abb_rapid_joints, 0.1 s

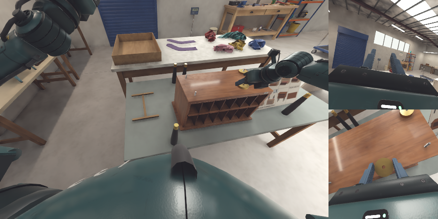R joints 89 60 -91 93 70 -52 32, 614 -326 313, 63 9 -77, 14 -99 0, 51. L joints 73 68 -53 128 -10 -50 85, 521 260 667, 89 -9 45, -10 -100 0, 42. Torso joints 376. Base. Head 7 49. Camera 107 10 642, 66 8 -75, 12 -99 0
T_ROB_R: MoveAbsJ [88.7,60.5,-91.4,92.9,70.0,-52.4,31.7], vmax, fine, tool0;
T_ROB_R: g_MoveTo 51.2;
T_ROB_L: MoveAbsJ [72.9,67.9,-52.8,128.4,-10.2,-49.7,85.0], vmax, fine, tool0;
T_ROB_L: g_MoveTo 41.9;
Set_torso [376.4];
Set_base [0.0,0.0,0.0];
Set_head [7.1,48.7];

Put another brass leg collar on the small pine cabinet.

T_ROB_R: MoveAbsJ [87.8,59.9,-89.7,82.8,75.2,-51.0,22.2], vmax, fine, tool0;
T_ROB_R: g_MoveTo 41.7;
T_ROB_L: MoveAbsJ [72.8,67.9,-52.8,128.4,-10.2,-49.7,85.0], vmax, fine, tool0;
Set_base [0.1,-0.1,0.0];
